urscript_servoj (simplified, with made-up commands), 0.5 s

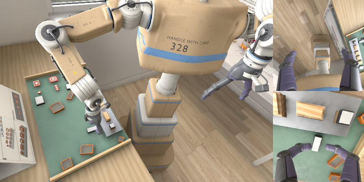R joints 62 69 -95 110 -63 -20 93, 262 -416 34, 0 0 -100, 83 55 0, 34, tips 0 -26 130, 0 25 131. L joints 135 -5 -107 86 -73 46 -89, 345 36 386, 0 0 -100, 0 -100 0, 126, tips 0 75 146, 0 -74 147. Torso joints 621. Base. Camera 670 -359 767, -66 17 -74, 10 98 15
right: servoj([1.0877, 1.2023, -1.6616, 1.9240, -1.1044, -0.3431, 1.6309])
right: rq_move(186)
right: set_thumb([0.000, -0.026, 0.130])
right: set_index([0.000, 0.025, 0.131])
left: servoj([2.3539, -0.0816, -1.8606, 1.4933, -1.2744, 0.8009, -1.5601])
left: rq_move(0)
left: set_thumb([0.000, 0.075, 0.146])
left: set_index([0.000, -0.074, 0.147])
set_torso([0.621])
set_base([0.000, 0.000, 0.0000])

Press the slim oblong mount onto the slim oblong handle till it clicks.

right: servoj([1.0539, 1.2144, -1.6434, 1.8897, -1.0777, -0.3379, 1.7923])
right: set_thumb([0.000, -0.025, 0.129])
right: set_index([0.000, 0.024, 0.130])
